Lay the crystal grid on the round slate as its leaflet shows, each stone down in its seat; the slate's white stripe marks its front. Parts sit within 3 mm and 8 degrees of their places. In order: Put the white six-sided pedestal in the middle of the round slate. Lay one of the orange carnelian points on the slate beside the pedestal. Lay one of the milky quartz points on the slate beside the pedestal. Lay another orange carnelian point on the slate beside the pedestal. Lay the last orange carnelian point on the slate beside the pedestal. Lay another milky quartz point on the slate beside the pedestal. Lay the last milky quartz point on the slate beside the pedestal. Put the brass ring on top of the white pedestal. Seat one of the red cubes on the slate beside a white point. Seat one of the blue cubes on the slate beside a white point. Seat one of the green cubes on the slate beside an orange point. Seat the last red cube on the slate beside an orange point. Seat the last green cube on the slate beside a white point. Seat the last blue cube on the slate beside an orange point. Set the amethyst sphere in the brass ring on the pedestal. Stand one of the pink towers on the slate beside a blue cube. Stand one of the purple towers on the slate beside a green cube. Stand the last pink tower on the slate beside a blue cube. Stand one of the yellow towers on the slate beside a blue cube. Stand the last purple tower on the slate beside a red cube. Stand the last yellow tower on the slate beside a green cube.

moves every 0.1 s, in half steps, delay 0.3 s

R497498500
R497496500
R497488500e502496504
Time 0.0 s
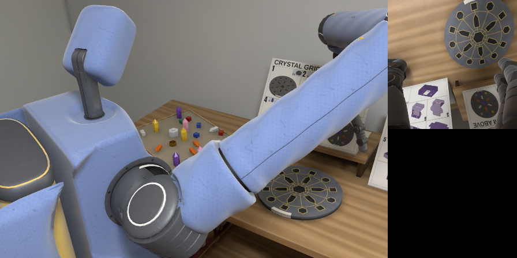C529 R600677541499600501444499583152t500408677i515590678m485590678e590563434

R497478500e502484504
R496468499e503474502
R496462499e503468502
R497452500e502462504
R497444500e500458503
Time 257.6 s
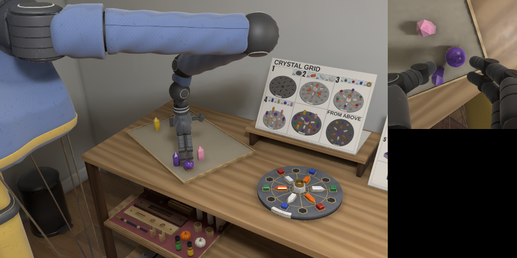C529 R475726608500600500508500400056t500460677i515538678m485538678e533589533

R508514493
R508522493
R505524496
R502526497
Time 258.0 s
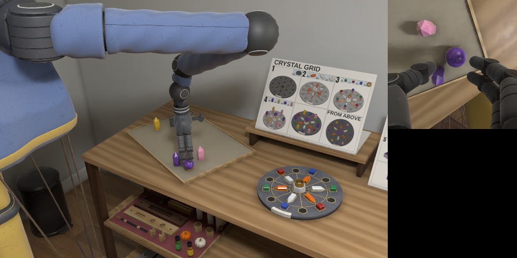C529 R476726607500600500508500400056t500460677i515538678m485538678e533588533

R500526500
R497524500
R496518499
R496508499
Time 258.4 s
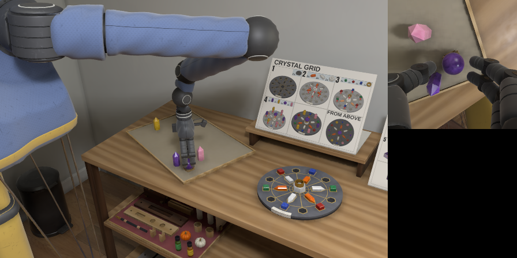C529 R477731606500600500508500400056t500460677i515538678m485538678e533592532

hold
hold
Rt500505500i500496500m500495500
Ri500495500
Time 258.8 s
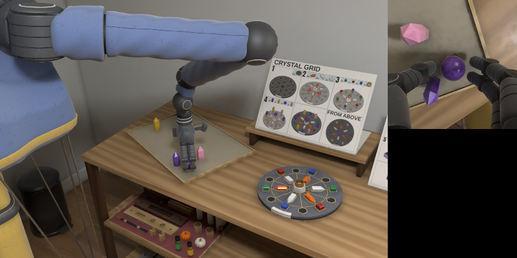C529 R478736606500600500508500400056t500460677i515538678m485538678e533595532

Rt500506500m500494500
Rt500506500i500495500m500494500
Rt500506500i500495500m500494500
Rt500506500i500495500m500494500
Rt500501500i500495500m500499500
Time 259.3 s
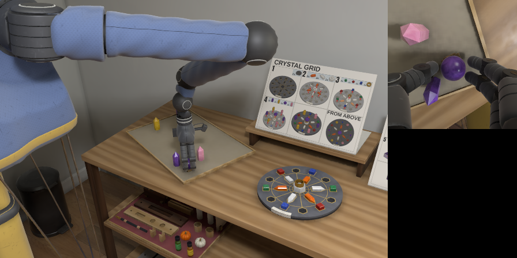C529 R477736606500600500508500400047t500465677i515534678m485534678e533595532

Ri500495500
Rt500505499i500499500m500496499
Rt500509498i500497499m500493498
Rt500509497
Ri500496498
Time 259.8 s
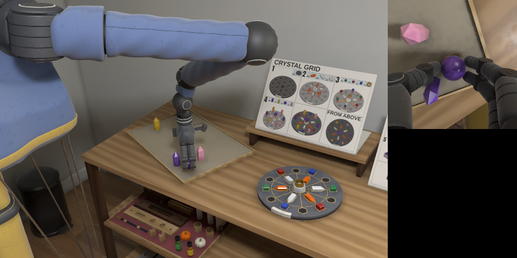C529 R477736606500600500508500400039t500468677i515529678m485530679e533595532

hold
Ri500495499
Rm500493498
R498496499t500508498
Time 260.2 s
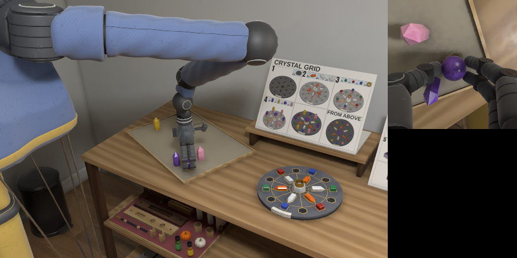C529 R477736606500600500508500400037t500470677i515530678m485529678e533595532

R498488499
R498478499
R505462496
R516448492m500492498
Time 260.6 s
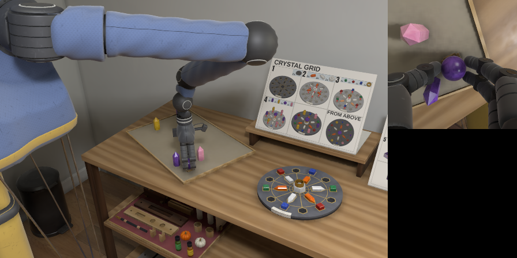C529 R478736606500600500508500400037t500470677i515529678m485529678e533595532

R536438482500504500500t500509498i500494498e513454452
R556434472500508500500t500510498m500491498e513448435
R572438463500514500500e512454417
R581446461500518500500e508462412
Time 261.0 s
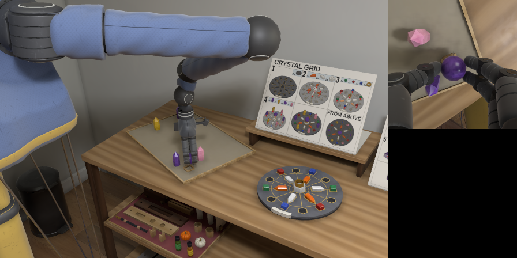C529 R480728605500600500507500400037t500470677i515529678m485529678e534590529

R585456459500522500500e503470415
R588464458498526499500e502474417
R592470459498530499500e498482422
R594476457500532500500e495486426
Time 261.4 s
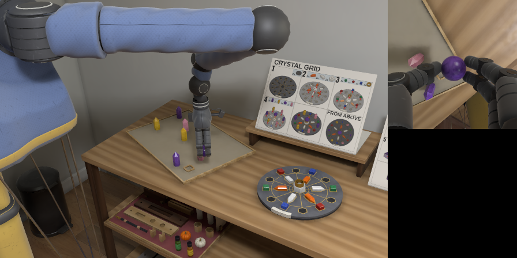C529 R497716597500600501496501400036t500470677i515529678m485529678e536580513

R595482458500534500500
R595484458498536499500
R595488456498536499500
R595488456500536497500
